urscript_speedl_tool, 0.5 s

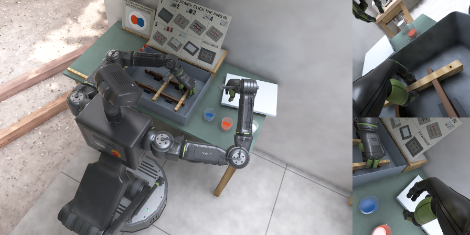R 322 1020 806, 0 100 0, -5 0 100, 29, tips 15 25 124, 23 69 125, 6 68 125, -10 40 66, -21 39 59. L 120 1164 915, 2 100 -5, -91 4 41, 12, tips 15 -30 125, 23 -56 126, 6 -58 126, -10 -43 56, -22 -42 51. Base. Camera 2002, 5 84 55, 100 -6 0

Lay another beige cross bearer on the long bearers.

speedl(in_tool([0.000, 0.000, 0.000, 0.00, 0.00, 0.00]), a=5) # right
rq_move(179) # right
set_thumb([0.000, 0.000, 0.000]) # right
set_index([0.000, 0.000, 0.000]) # right
set_middle([0.000, 0.000, 0.000]) # right
set_ring([0.000, 0.000, 0.000]) # right
set_little([0.000, 0.000, 0.000]) # right
speedl(in_tool([0.000, 0.000, 0.000, 0.00, 0.00, 0.00]), a=5) # left
rq_move(168) # left
set_thumb([-0.005, 0.042, 0.005]) # left
set_index([0.004, -0.048, 0.006]) # left
set_middle([0.001, -0.026, 0.001]) # left
set_ring([0.000, 0.006, 0.008]) # left
set_little([0.001, 0.004, 0.010]) # left
set_base([0.000, 0.000, 0.000])
